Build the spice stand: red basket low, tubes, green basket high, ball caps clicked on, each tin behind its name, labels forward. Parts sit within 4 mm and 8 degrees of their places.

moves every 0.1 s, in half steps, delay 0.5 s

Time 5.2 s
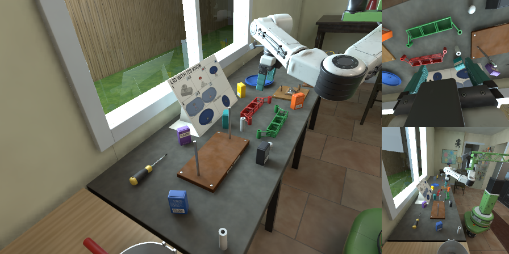C533 R564603478494599508439503421094e581562393

R495574583484500482500
R494572582486500483500
R496564575488502484500
R495554562490502485500
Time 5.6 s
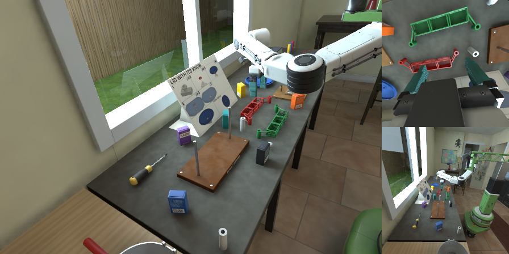C533 R563619495509599495440501420094e573567417

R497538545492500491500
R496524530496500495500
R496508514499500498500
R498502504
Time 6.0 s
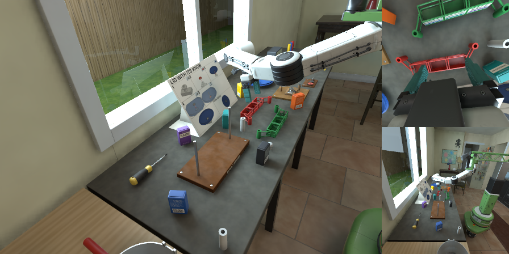C533 R562635512522596483439500421094e571572443

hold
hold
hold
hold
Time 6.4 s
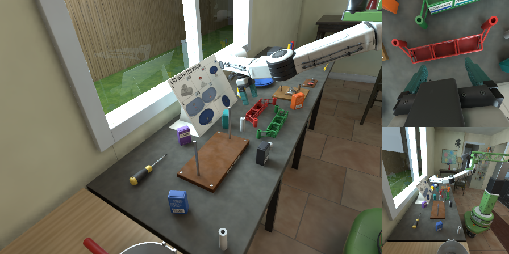C533 R562641519527594479439500421094e573573455

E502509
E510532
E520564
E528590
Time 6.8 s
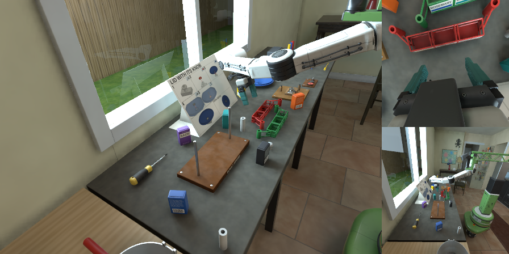C533 R562641519527594479439500421094e573573455

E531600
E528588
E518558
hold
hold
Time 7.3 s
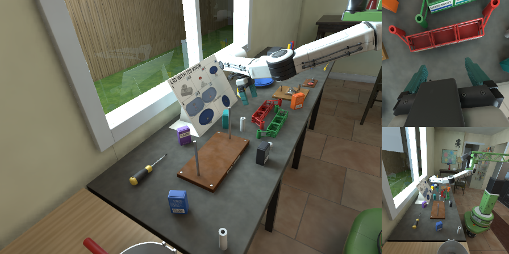C533 R562641519527594479439500421094e573573455

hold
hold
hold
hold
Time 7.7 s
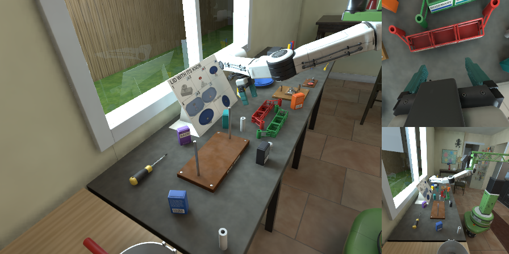C533 R562641519527594479439500421094e573573455

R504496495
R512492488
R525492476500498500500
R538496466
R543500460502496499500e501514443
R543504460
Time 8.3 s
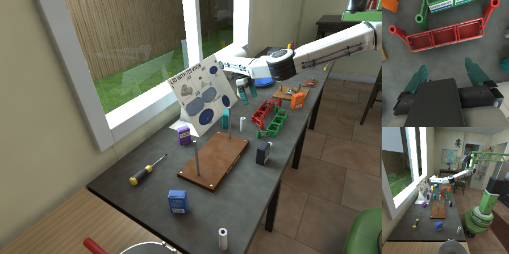C533 R562641519527594479439500421094e573573454

R533504466499498498500
R523504477
R512502488
hold
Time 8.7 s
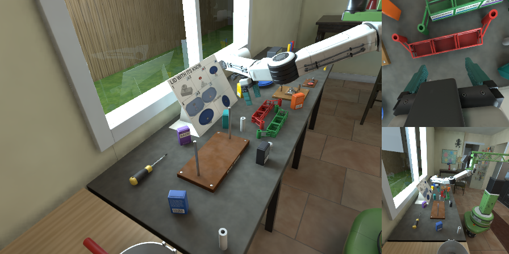C533 R568640514527594480440500420094e573576445

hold
R503510501
R504522500
R507534496500498500500
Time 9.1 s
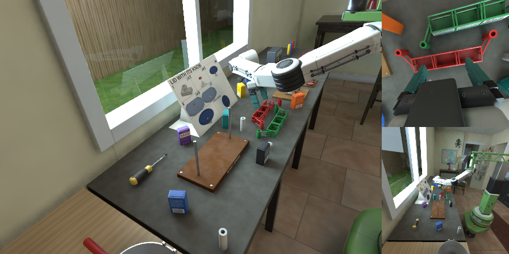C533 R574641507528594480441500419094e574578438

R508538493500498500460
R508532493500500500460
R505520497500500500460
R503506498500500500460
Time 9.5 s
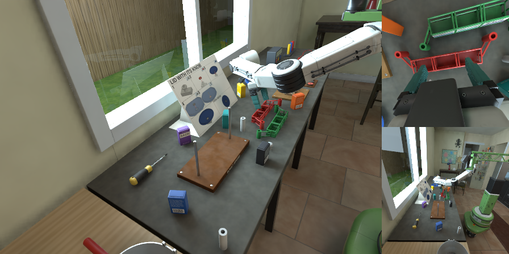C533 R574642507528594480441500419094e574579439

R502500499500500500460
R500500500500500500490
R500500500500500500490
R500500500500500500490
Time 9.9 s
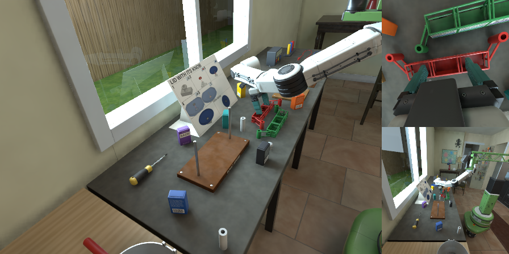C533 R576649506528594480442500419087e576583438

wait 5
R500490500
R500478500
R500458500
R498442497500496500500e487472489
R493432488500488500500e484460477
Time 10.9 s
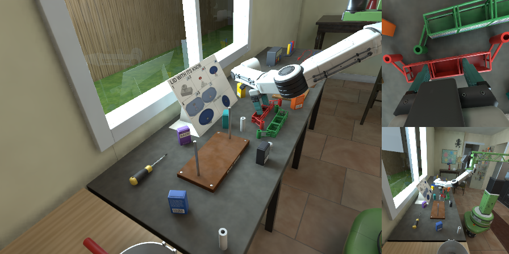C533 R576650506528594480442500419078e576583438

R485430476500476500500e482450462
R477434462500460500500e491460442
R468442451500446500500e502478426
R462448441500436500500e514492415
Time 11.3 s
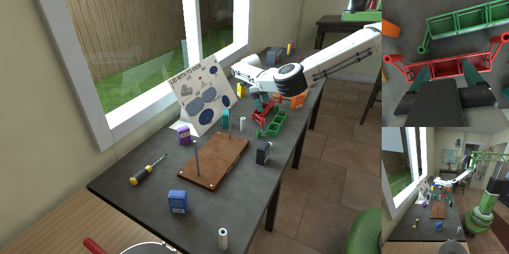C533 R576642506528594480442500418078e575579437

R459450436500430500500e520496413
R456450435499428498500e524494416
R456452435499428498500e526492419
R454452436500430500500e527490425
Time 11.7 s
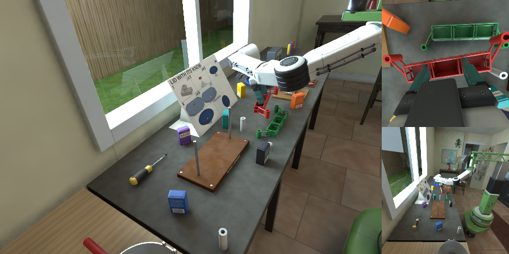C533 R571629498532594489467500406078e573572425

R453450435500430500500e531490427
R453452435500428500500e533488431
R453452435500428500500
R451452434498430501500
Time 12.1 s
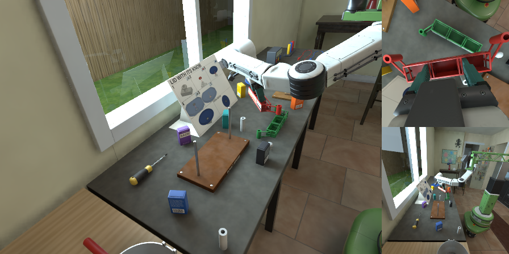C533 R562618485534594507520500402078e577570407

R450454432498430501500
R451462431500428500500e533486450
R451470431500428500500e531486455
R451480431500428500500e532490460
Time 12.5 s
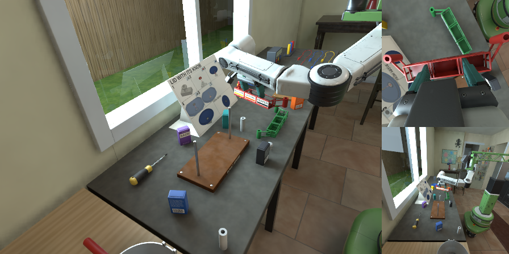C533 R551608471525594523567500426078e584568392

R450488430500430500500e532496464
R450496430500430500500e530496468
R450498430500428500500
R449498428498428501500e524506481
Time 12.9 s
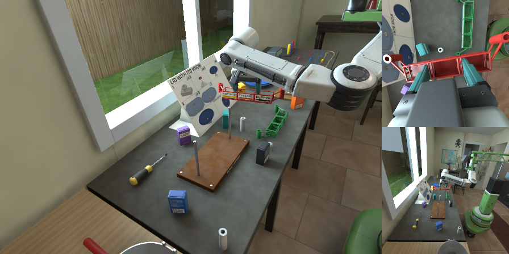C533 R541600457510594532595500470078e591566381

R451498427500428500500
R452500429500430500500
R456502431500434500500
R463506443500446500500
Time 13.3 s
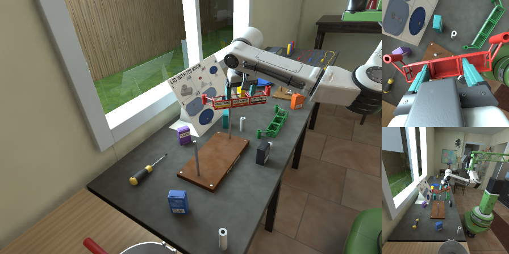C533 R530599442493594533597500522078e597565374

R473510456500458500500
R483512473498474501500
R492510486498486501500
R498506497
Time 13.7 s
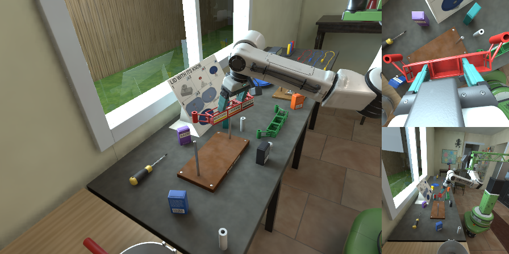C533 R519599426478594525574500568078e601566371

hold
hold
R500498500
hold
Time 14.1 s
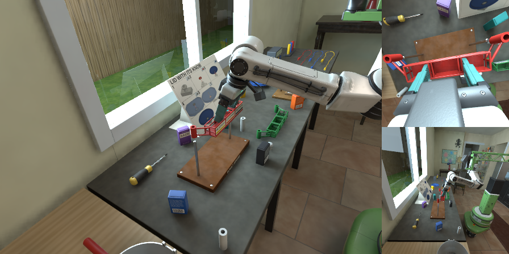C533 R515602420472594519557500582078e602567371

R501502502
R501506502
R501514502
R500518500e503504498
R500516500
R502512499
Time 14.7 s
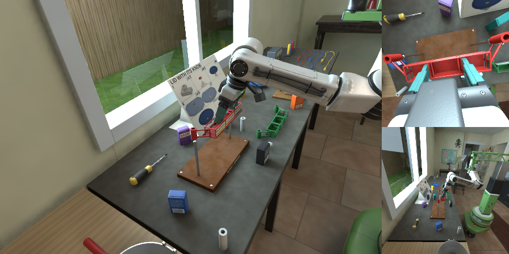C533 R515602420472594519557500583078e602567371

hold
hold
hold
R500498500
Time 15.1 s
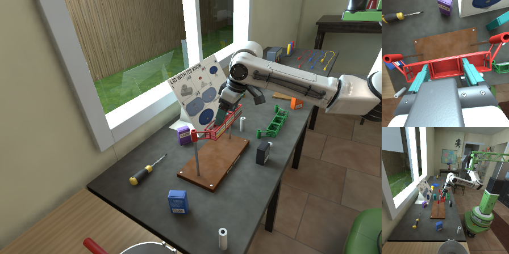C533 R515605420472594519557500582078e602568371

R500500500
R500508500
R500518500
R500532500
R503542501
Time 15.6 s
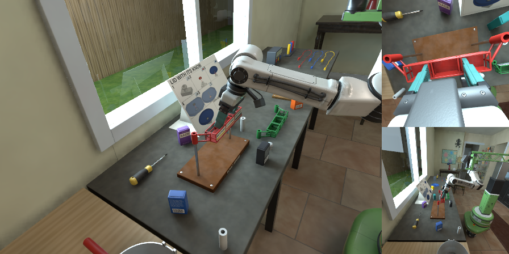C533 R515607420472594519556500583078e602569371

R503548501
R500548500
R500548500
R500548500e506518506
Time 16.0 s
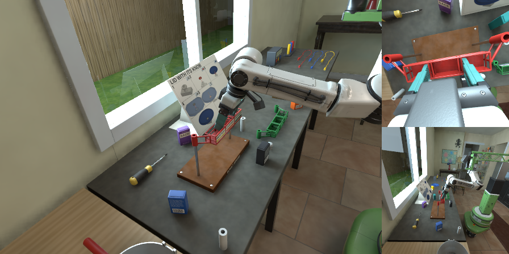C533 R515611420472594519557500582078e603571372

R500548500
R501548502
R501548502
R500548500
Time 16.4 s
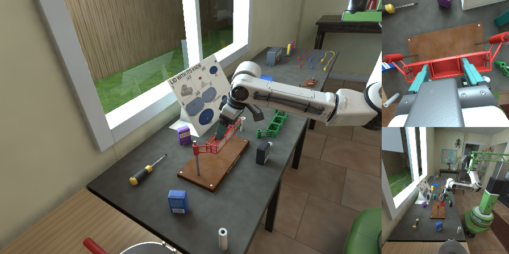C533 R515621420472594519557500582078e605577373

R500548500
R500544500
R501538502
R501532502
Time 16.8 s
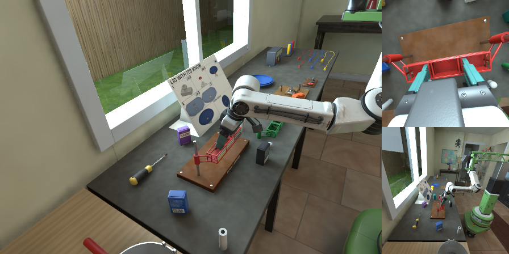C533 R515632420472594519557500582078e606582375

R500520500e501504502
R500512500
R502504499
hold
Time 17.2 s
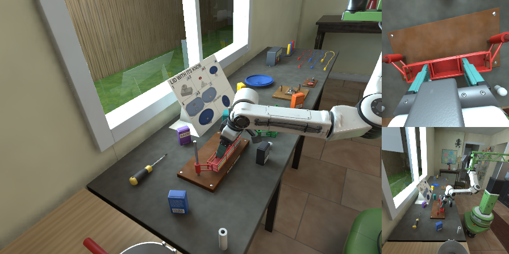C533 R515642420472594519557500582078e607586377

hold
R500498500500500500500
hold
hold
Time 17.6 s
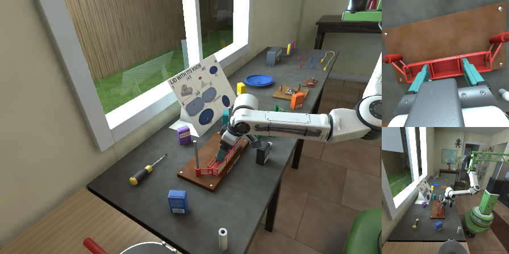C533 R515645420472594519557500582078e608587377

hold
R500500500500500500514
hold
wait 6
R500488500
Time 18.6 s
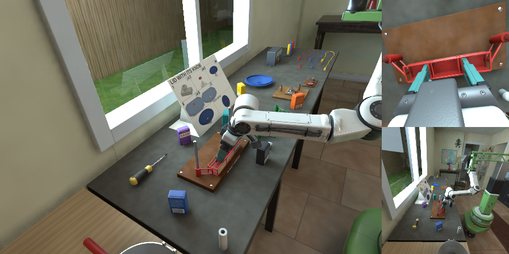C533 R515645420472594519557500582085e608587377

R501476502499498498500
R502462503
R504454507
R508440514
R515428524500498500486
